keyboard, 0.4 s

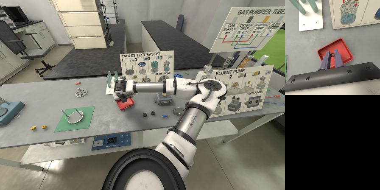R -131 499 450, -13 87 47, 96 0 28, 14. Base. Camera 558, 0 72 70, 100 0 0

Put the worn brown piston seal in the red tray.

> f14 x14
